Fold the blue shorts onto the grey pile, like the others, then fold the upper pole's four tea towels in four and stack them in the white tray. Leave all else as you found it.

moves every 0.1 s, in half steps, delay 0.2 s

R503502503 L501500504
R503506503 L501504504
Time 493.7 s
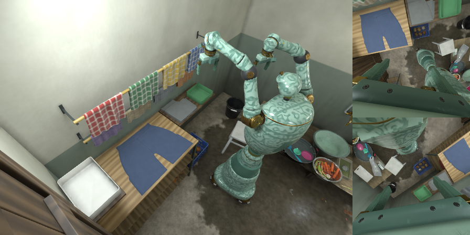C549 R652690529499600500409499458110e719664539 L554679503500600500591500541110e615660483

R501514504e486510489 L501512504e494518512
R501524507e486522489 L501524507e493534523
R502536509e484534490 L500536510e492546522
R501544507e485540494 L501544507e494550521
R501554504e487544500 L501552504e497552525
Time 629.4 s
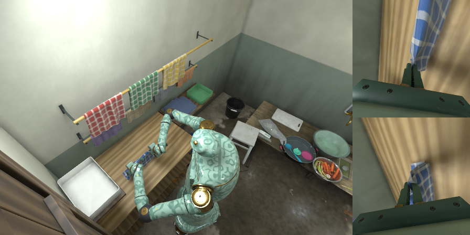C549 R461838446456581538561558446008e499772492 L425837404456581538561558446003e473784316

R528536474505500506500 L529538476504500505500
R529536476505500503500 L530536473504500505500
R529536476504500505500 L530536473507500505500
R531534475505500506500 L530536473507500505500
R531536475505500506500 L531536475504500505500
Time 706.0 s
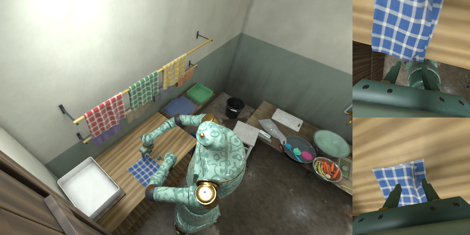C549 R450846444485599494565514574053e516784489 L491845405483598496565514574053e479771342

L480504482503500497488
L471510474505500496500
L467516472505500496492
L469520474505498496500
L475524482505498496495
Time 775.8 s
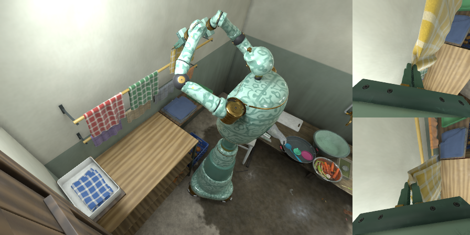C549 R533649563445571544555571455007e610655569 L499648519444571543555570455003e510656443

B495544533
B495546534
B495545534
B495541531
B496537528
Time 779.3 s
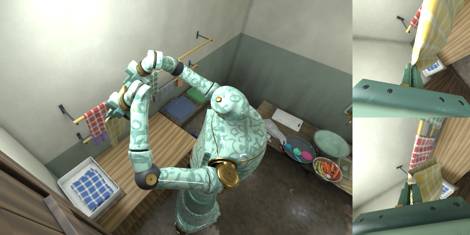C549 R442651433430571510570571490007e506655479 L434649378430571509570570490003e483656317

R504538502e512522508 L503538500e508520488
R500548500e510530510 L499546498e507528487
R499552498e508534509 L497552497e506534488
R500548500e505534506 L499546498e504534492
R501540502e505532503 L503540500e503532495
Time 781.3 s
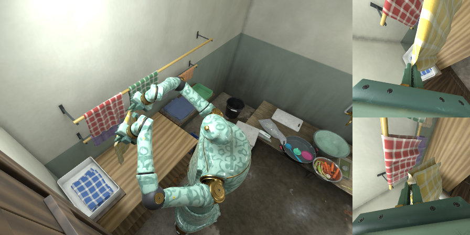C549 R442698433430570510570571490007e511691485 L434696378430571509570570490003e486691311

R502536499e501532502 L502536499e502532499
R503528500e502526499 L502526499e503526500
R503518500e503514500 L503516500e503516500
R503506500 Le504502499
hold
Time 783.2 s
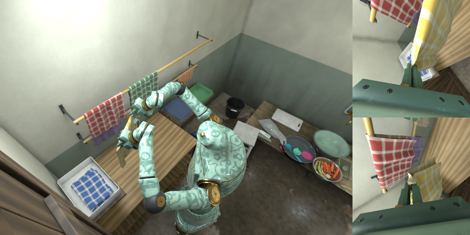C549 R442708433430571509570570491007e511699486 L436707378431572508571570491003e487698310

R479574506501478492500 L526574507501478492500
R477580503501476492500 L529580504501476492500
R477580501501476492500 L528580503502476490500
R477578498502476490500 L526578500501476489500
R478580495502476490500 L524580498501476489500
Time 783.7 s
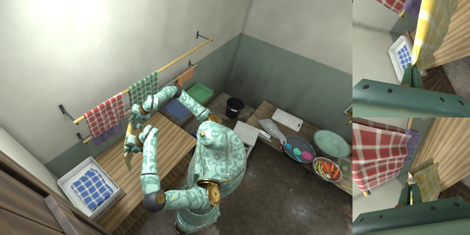C549 R436727434435576497576565506006e507714492 L442726380435576497575565507003e487698311

R479578494501476492500 L522578498501476489500
R482576491501476492500 L520576496502476490500
R484576487501476492500 L519576495501476492500e487514519
R486574483501478492500 L516574492501478492500e484520515
R486574480504480492500 L514572491504480492500e483526511
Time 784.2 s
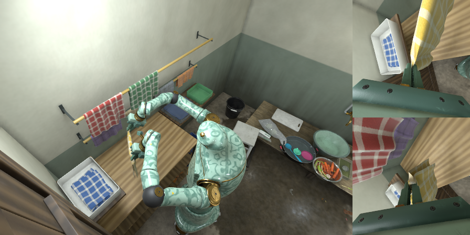C549 R430751432445582484578557527005e503730493 L447750379445582483577558527003e485699316

R485572479503482495500 L512572490504482492500e485526507
R485572476503482495500 L511574488505482493500
R484570474503482495500 L510570490505482493500
R482570471505484496500 L508570488505484493500
R479568471505484496500 L507570487503484495500
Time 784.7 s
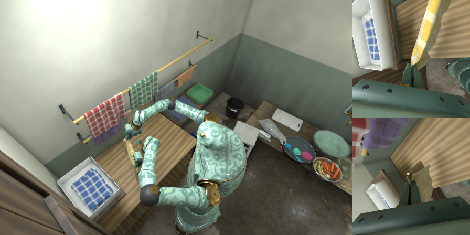C549 R426769426454586478576551541003e499741488 L450768376453586478575552541003e481706318

R478568469505484493500 L506570485505484493500
R478568466505484493500 L506568485505484493500
R475568463505484496500 L503566482505482496500
R474566462505482496500 L502566483506482495500e487548493
R473564460505482496500 L500566482505484493500
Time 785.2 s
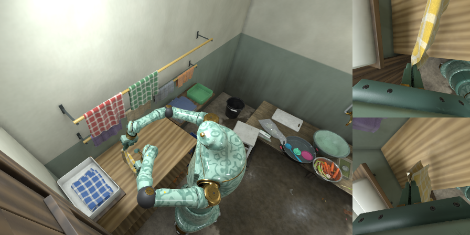C549 R419788417462589476571545554003e495751476 L451787372461589475570546555003e477716318

R470564457505484496500 L499566480505484493500
R469562456505484496500 L498564478506484495500
R469560456505484496500 L497562477505484496500
R475546463503488497500 L496548480503486497500
R484530474502492499500 L497532487503492497500
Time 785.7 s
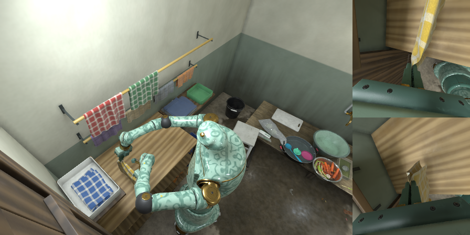C549 R411806406471592474563538567003e491756454 L450805367470592474563539567003e474728315

R491514489 L499514496502496499500
L502504499
hold
hold
hold
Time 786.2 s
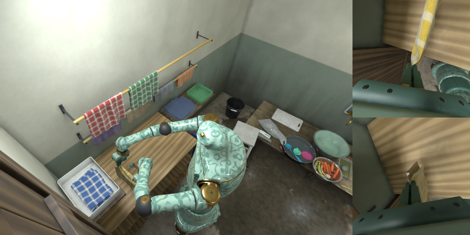C549 R409811403473593474561538570003e491756445 L449810365473592474560538570003e474731314

R502498499
L501498502
hold
hold
hold
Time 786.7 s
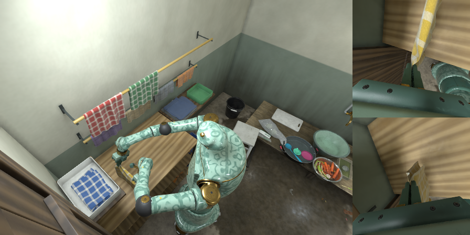C549 R409811403473593474561538570003e491756445 L449809365473593474561538570003e474731314

hold
hold
hold
hold
hold
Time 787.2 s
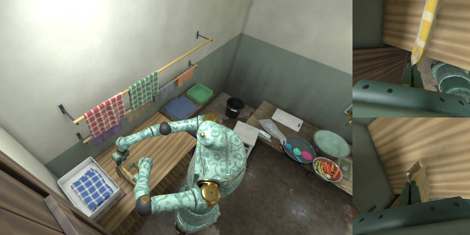C549 R409811403473593474561538570003e491756445 L449809365472593474561538570003e474731314

hold
hold
R507506505 L508506504
R515516509 L515516509
R524526514498500501500 L524526514498500501500
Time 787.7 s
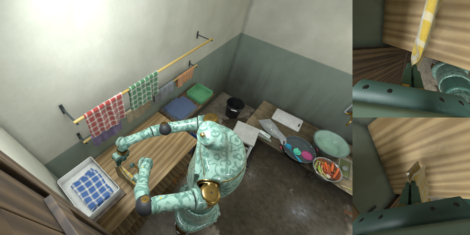C549 R410811403473593474561538570003e491756446 L449810365473593474561538570003e474731315

R528530516 L528530518497500503500
R531534519497498503500 L530534522
R529534520497498503500 L529534523498500501500
R526534523e517520546 L526534523498502501500
R523534525498500501500 L525534524497500503500
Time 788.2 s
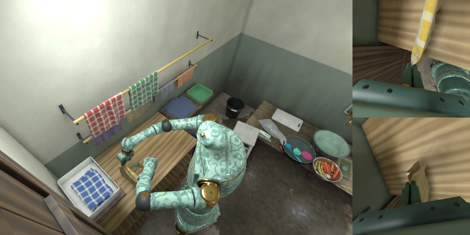C549 R416819408471592473560540569003e494765460 L456818371471592472560540569003e473736322

R523534525498500501500 L523534525
R524536527497500500500 L524534527498500501500
R523534525 L524532527
R523534525498500501500 L526534525498500501500
R524534527497500503500 L525534524
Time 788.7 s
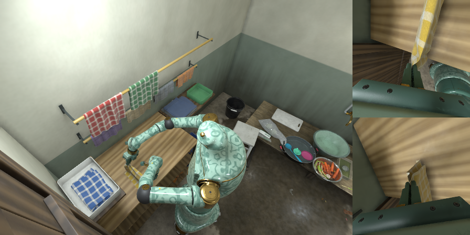C549 R422829415470591471560541569003e499771470 L462828377470591470560542569003e472742332

R524534527 L523532525500502503500
R524536527498500501500 L524532527
R524534527498500501500 L526534525498500501500
R524534527 L526534525498500501500
R524534527498500501500 L526532528498500501500
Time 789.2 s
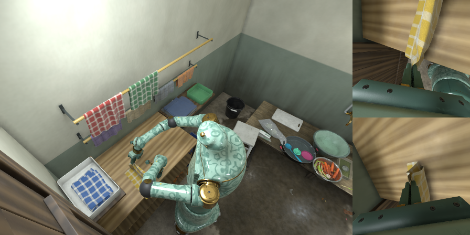C549 R429839422469590470559544568003e505777478 L469838384469590469559544568003e474750342

R524532527497500503500 L526532528500500503500
R524532527 L524532527500500503500
R524532527498500501500 L524532527498500501500
R523534528498500501500 L524532527498500501500e519536533
R524534527497500503500 L526532528498500501500e522546524
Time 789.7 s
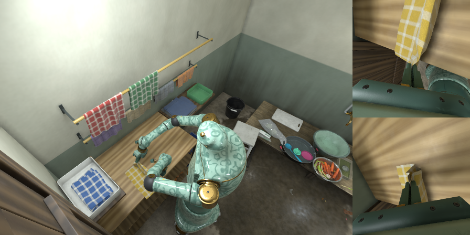C549 R435848429467589468559546567003e512781485 L475847392467589468558546567003e478757353

R524532527 L527532527500500503500e525554518
R524532527498500501500 L527532527500502503500e527556517
R524532527497500503500 L526530528498502501500e530554517
R526530528 L526530528498500501500e532554518
R524530527 L524530527500500503500e535550518
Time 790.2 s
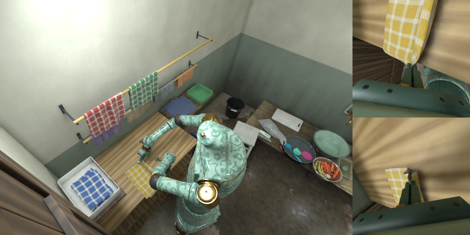C549 R442858437465587466558548566003e519785490 L482857400466588466558548566003e485771358

R518524522498500501500 L521524522500500503500e531540513
R513516513 L514516514e522528508
R508508506 Le511514504
hold
hold
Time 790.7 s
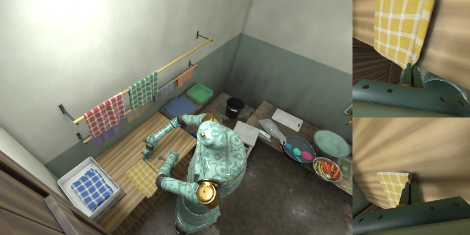C549 R446863441465587465557549565003e523787493 L486862404465587465557550566003e492780361

L503500500
hold
hold
hold
R499500498
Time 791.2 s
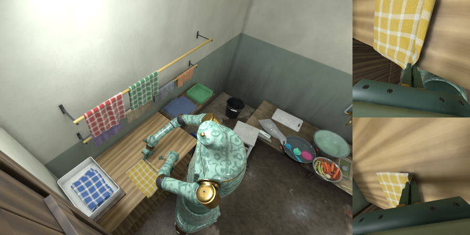C549 R446863441465587465557549565003e523787493 L486862404465587465557549566003e492780361

hold
hold
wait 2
R504498505502498499515 L501498502502500499515
R506494508503498497525 L504496505503500497526
R510488510508500494500 L506490508506500495500
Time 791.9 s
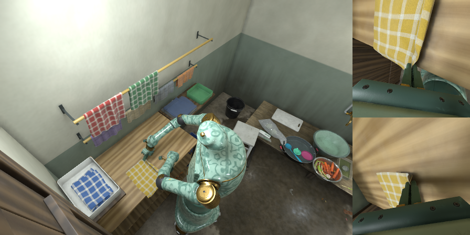C549 R446863441465587465557549566004e523787493 L486861404465587465557549566004e491780361

R513482513511500491503 L512484511510500490503
R513472513514500489500 L512474511513500487500
R512466511516500487504 L509466511514500489503
R506466508514500489500 L506466508514500489500
R503468503514500489504 L505468503513500487504
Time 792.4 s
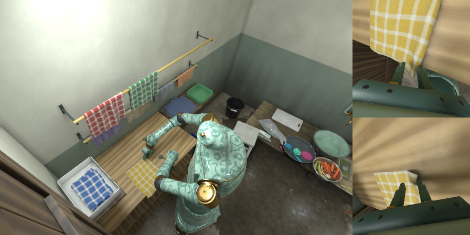C549 R449858444472592473560539570035e521782496 L488857407472592473561539569034e488777357

R500470497513500487500 L499470498513500487500
R498468494513500487503 L495470494514500489504
R492468491514498489500 L492470491514500489500
R491470489514498489500 L491472489511500488500
R491478489511500491500 L491478489508500491500
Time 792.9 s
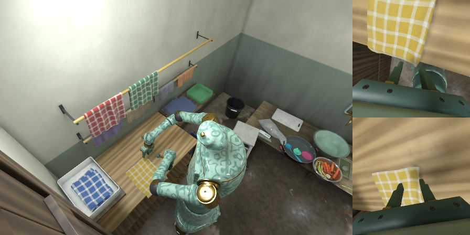C549 R449849444482597485564523573042e514777493 L488848407482597485564523573043e482773347

R492484491508500494500 L492484491506500495500
R498490494
R502496499502500499503
L501498502
hold
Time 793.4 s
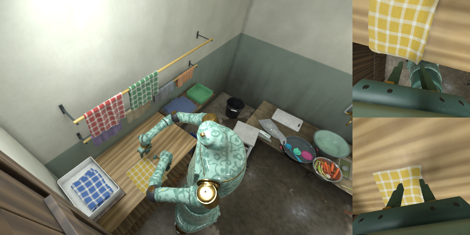C549 R447845442488599492565514575042e510774489 L486844405488599491565515574043e480772341

hold
hold
L502500499
hold
L500502497
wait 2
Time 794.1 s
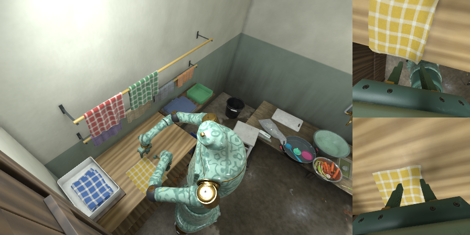C549 R447845442488599492565514575045e509774489 L486844405487599491565515574043e480772341

L500498500502500499500
hold
L502500499
B498504498
B494511494
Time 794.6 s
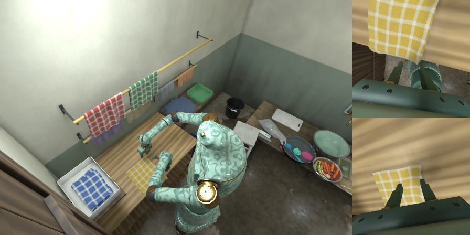C549 R447845442488599492565514575045e509774489 L486844405488599492565514574043e480772341

B490519490
R503496495500500500500 B486526487
B483532484
B480537481
B478541478
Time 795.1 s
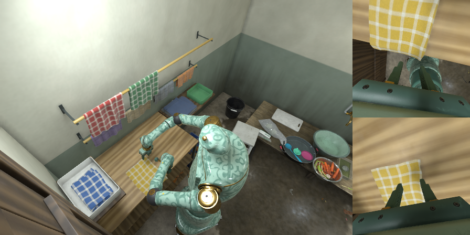C549 R452845436488599492567514573045e518774479 L490844397488599492568514572043e483772332

R500498497 B477543477
B476545476
B476545477
B477543478
B479539480
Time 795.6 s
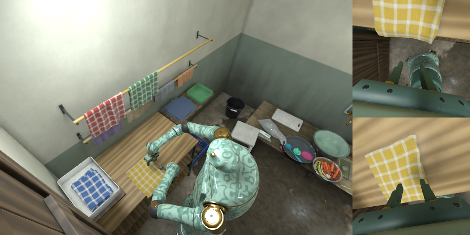C549 R465845422487599493573514567045e534774458 L500844380487599493574514566043e487772315

B481534482
B485528485
B489521488
B492514492
B496507497
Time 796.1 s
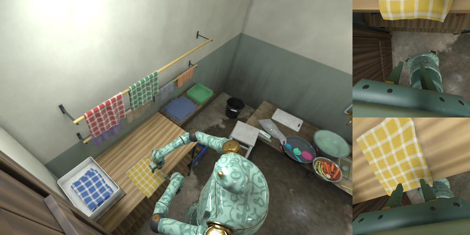C549 R474845409487599494577514562045e545774442 L506844364487599494578514561043e489772302

hold
hold
hold
hold
R510498500498508504500 L497500497498508504503
